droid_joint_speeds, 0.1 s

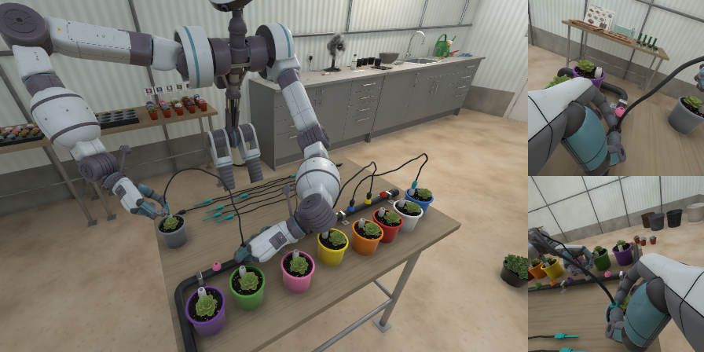R joints 15 107 -50 118 60 23 74, 455 -445 126, 12 72 -68, 99 -17 -1, 0, tips 26 43 133, 28 72 135, 9 56 78. L joints 67 -1 -48 56 86 -71 -13, 677 -272 63, -64 -36 -68, -50 87 0, 0, tips 25 -44 133, 28 -72 135, 9 -56 78. Torso joints 507. Base. Camera 1145 -427 637, -75 37 -54, 46 89 -3

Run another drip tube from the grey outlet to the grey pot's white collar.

[-0.02, -0.12, 0.02, -0.05, -0.02, -0.04, -0.04, 1.00, 0.000, 0.000, 0.000, 0.000, 0.000, 0.000, 0.000, 0.000, 0.000, -0.01, -0.02, 0.00, -0.05, 0.00, 0.01, -0.05, 1.00, 0.000, 0.000, 0.000, 0.000, 0.000, 0.000, 0.000, 0.000, 0.000, -0.001, 0.000, 0.000, 0.00]
